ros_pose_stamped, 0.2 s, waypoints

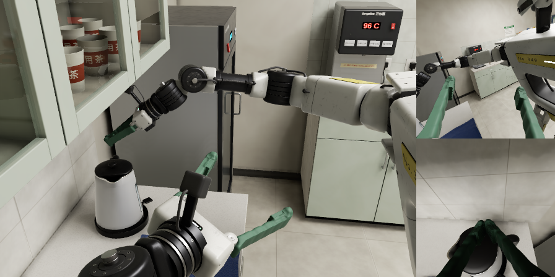R 865 -412 298, 79 16 -59, 21 -98 1, 0. L 411 106 511, -42 -91 -7, -84 41 -36, 124. Camera 391 569 831, 14 -88 -45, -99 -16 -1
right_pose: {position: {x: 0.8653, y: -0.4121, z: 0.2983}, orientation: {x: -0.885, y: -0.096, z: -0.453, w: 0.044}}
right_gripper: {position: 0.0000}
left_pose: {position: {x: 0.4111, y: 0.1060, z: 0.5109}, orientation: {x: 0.274, y: -0.678, z: 0.467, w: 0.497}}
left_gripper: {position: 0.1240}

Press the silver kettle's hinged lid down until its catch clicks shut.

right_pose: {position: {x: 0.8553, y: -0.3875, z: 0.2883}, orientation: {x: -0.885, y: -0.097, z: -0.452, w: 0.045}}
right_gripper: {position: 0.0001}
left_pose: {position: {x: 0.4110, y: 0.1058, z: 0.5109}, orientation: {x: 0.274, y: -0.678, z: 0.467, w: 0.497}}
